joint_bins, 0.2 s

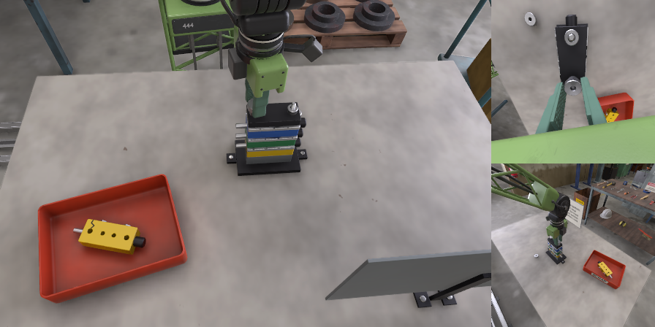R joints -1 26 99 0 54 85, 807 8 166, 0 0 -100, 99 10 0, 27. Torso joints 631. Base. Camera 1205 -108 638, -52 13 -85, 21 98 3

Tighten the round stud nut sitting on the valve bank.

128 128 128 128 128 188 53 128 128 128 128
